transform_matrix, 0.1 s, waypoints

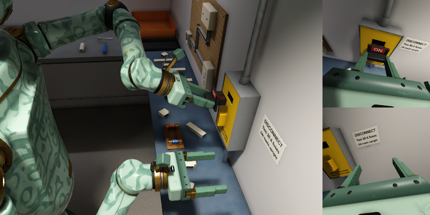R 512 -181 197, 99 -16 0, -16 -99 0, 90. L 557 1 284, 89 -14 -43, -15 -99 0, 47. Base. Camera 275 -526 700, 21 76 -61, 96 -26 1
right matrix: -0.002 -0.159 0.987 0.512 -0.004 -0.987 -0.159 -0.181 1.000 -0.005 0.001 0.197; gripper: 0.090
left matrix: 0.422 -0.154 0.893 0.557 -0.066 -0.988 -0.139 0.001 0.904 -0.001 -0.428 0.284; gripper: 0.047
base: 0.000 0.000 0.000

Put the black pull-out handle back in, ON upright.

right matrix: -0.002 -0.159 0.987 0.512 -0.004 -0.987 -0.159 -0.181 1.000 -0.004 0.001 0.198
left matrix: 0.424 -0.155 0.892 0.566 -0.067 -0.988 -0.140 -0.001 0.903 0.000 -0.430 0.283; gripper: 0.037
base: 0.000 0.000 0.001
